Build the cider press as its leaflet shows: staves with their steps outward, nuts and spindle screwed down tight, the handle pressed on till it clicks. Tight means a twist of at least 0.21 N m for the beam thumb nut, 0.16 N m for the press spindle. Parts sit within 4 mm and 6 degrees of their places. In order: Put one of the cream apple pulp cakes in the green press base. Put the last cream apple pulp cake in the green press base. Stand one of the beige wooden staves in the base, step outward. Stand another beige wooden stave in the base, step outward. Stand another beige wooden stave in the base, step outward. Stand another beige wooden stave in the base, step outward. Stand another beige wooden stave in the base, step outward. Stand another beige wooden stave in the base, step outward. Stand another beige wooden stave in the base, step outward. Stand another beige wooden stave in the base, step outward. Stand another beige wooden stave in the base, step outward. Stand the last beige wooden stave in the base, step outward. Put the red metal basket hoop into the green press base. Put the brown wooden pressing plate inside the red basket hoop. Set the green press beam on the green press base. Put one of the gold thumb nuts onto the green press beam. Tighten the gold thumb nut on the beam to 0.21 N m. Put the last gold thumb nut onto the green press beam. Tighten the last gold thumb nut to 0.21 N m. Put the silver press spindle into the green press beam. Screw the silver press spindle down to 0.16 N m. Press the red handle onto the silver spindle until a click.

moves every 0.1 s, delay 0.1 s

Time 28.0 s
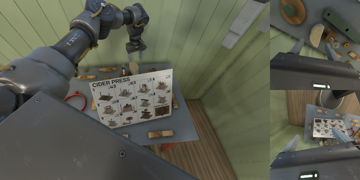C556 R558535306500600500413500451110e581466241 L502637409500600500409500458072e469550359

L499516499499501500500
L499532499
L499540499
L500534500
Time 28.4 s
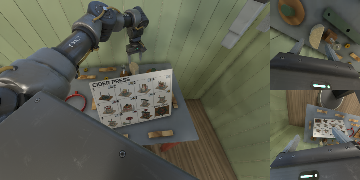C556 R558535306500600500413500451110e581466241 L502644409500600499409500459072e472556359

L500526500
L500519499
L499510500
hold
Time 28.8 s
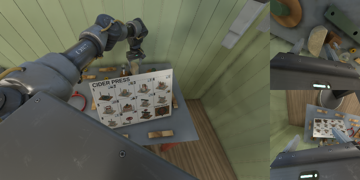C556 R558535306500600500413500451110e581466241 L502653408500600499409500459072e474562357

hold
L501500500
hold
hold
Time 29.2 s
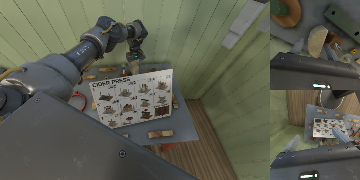C556 R558535306500600500413500451110e581466241 L502654409500600500409500459072e474563357

L500500499500500500494
hold
hold
hold
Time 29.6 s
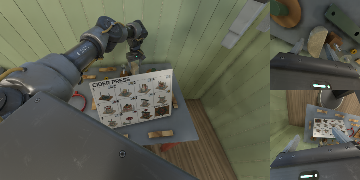C556 R558535306500600500413500451110e581466241 L502655408500600499409500459066e474563357

L500499500500500500494
hold
L500499500500500500494
L500500500
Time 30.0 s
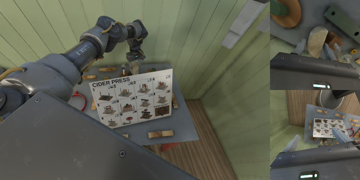C556 R558535306500600500413500451110e581466241 L502654408500600499409500459054e474563357

L500500500500500500494
hold
L500500500500500500494
hold
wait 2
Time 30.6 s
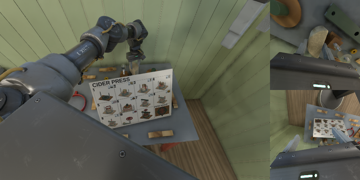C556 R558535306500600500413500451110e581466241 L502654408500600499409500459050e474563357

hold
hold
L499500500
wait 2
L498481500500499499500
L496462499500498498500
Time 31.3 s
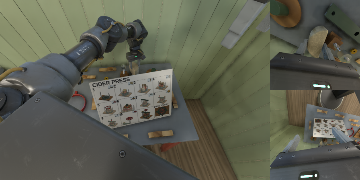C556 R558535306500600500413500451110e581466241 L501653408500600499409500459050e473562357

L491443499500495495500
L485436495500492493500e445454509
L478434493500489491500e434456506
L472437490500488491500e430460500
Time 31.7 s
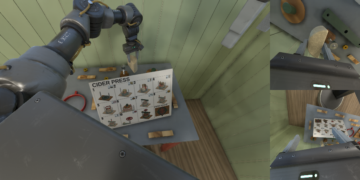C556 R558534306500600500413500451110e581466241 L498634408506600500412506452050e460549361

L461449486500488492500e427468495
L452463482500488494500e425475489
L443478477499488495500e422487484
L440491475499488495500e422499479
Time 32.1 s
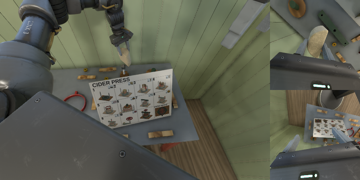C556 R558535306500600500413500451110e581466241 L480616401516599503423515438050e425536358

L438502473499488496500e425509475
L438506474500488496500e430513471
L438509473500488497500e433514466
L438509473500488496500
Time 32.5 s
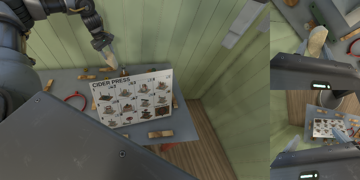C556 R558535306500600500413500451110e581466241 L457618392521598506435518427050e398540347

L440509473500489496500
L440509473501489496500
L440510473501489497500
L440510472501488497500
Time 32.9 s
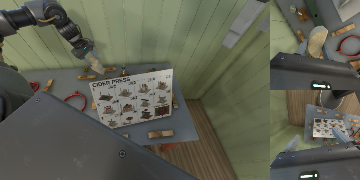C556 R558535306500600500413500451110e581466241 L433622382525596510447522418050e376547330

L441509472502488496500
L440509472502488496500
L440509471502488497500
L440508472502488498500e474514441
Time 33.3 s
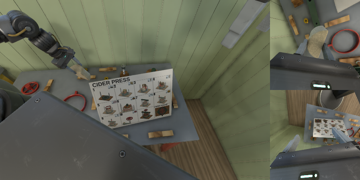C556 R558535306500600500413500451110e581466241 L413626373527595516460526412050e364554314

L439506470500487499500e478501446
L439503471498487501500e484486453
L437501471494488504500e489476467
L436499471492490506500e494472476
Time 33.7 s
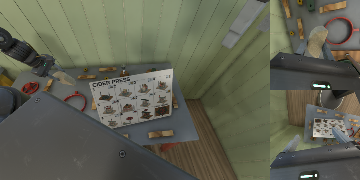C556 R558535306500600500413500451110e581466241 L390628362525595519476525406050e355555293

L436499471491491507500e498469485
L437498472491491507500e500469490
L436498472491490507500e501471493
L437498470491490507500
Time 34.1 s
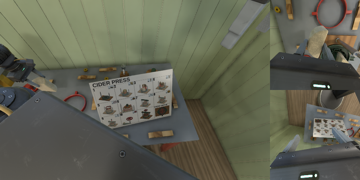C556 R558535306500600500413500451110e581466241 L365628351514598510486512402050e354544286

L437498468491490507500e503480501
L438499467490490507500e503484503
L444502463490490506500e503487504
L453506460491490506500e501494500
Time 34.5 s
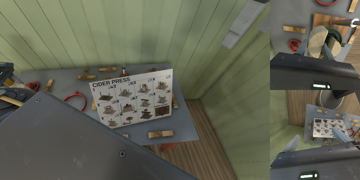C556 R558535306500600500413500451110e581466241 L339628338505600498500498400050e355535286

L470512462493493504500
L488516471
L500512483
L502505493
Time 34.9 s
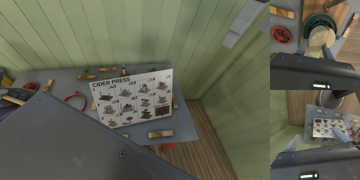C556 R558535306500600500413500451110e581466241 L331634327501600492506492401050e354535283

hold
hold
hold
hold
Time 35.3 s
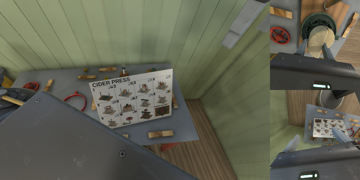C556 R558535306500600500413500451110e581466241 L331634326501600492506492401050e354535283

hold
L501498499
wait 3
L501503500
L501508500500501501500
L501512501
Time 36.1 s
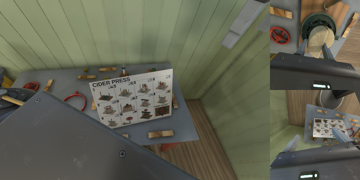C556 R558535306500600500413500451110e581466241 L331634326501600492506492401050e354535283

L500513500
L500513500
L500512499
L500511499
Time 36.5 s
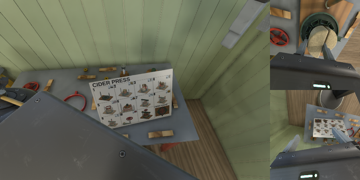C556 R558535306500600500413500451110e581466241 L332640326501600492506492400050e354538284

L500509500
L501505500
L501501500
hold
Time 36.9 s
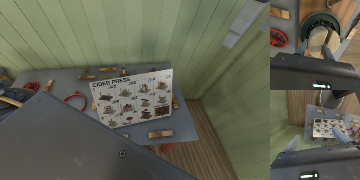C556 R558535306500600500413500451110e581466241 L331644326501600492506492400050e354540286

hold
L501503499
L500508499
L500507500
L500502500
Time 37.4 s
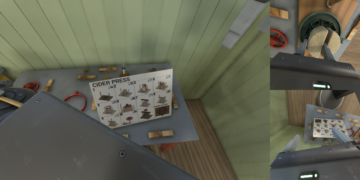C556 R558535306500600500413500451110e581466241 L331646326501600492506492400050e354540286

hold
hold
L501499499500500500514
L501500500500500500505
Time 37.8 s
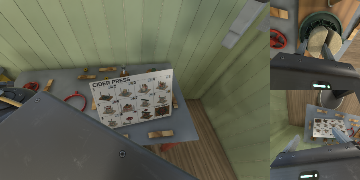C556 R558535306500600500413500451110e581466241 L331647326501600492506492400050e354541287

hold
L500499500
hold
hold
hold
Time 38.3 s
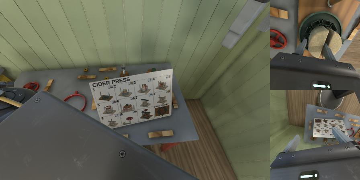C556 R558535306500600500413500451110e581466241 L331647326501600492506492400055e354541287

L501485500
L501473500
L500475500
L500488499
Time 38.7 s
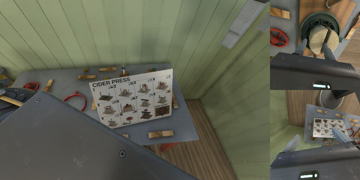C556 R558535306500600500413500451110e581466241 L331640326500600492506492400055e354537284

hold
hold
hold
hold
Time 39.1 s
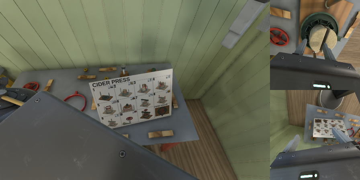C556 R558535306500600500413500451110e581466241 L331639326501600492506492400055e354537284

R497523497499511499460 L501499500
R494547496499522499460
R491563495499529499460
R491564496499531499460e527527533
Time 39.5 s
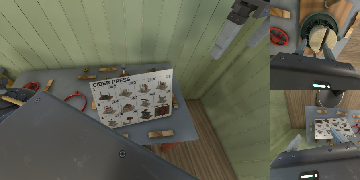C556 R557546305501600499405501468093e586469246 L332639326501600492506492400055e354537285

R490562495499531499460e519528533 Le499503499
R489562493500530499500e514530534
R489562492500530499500e512533535
R490563492500530499500e508534535
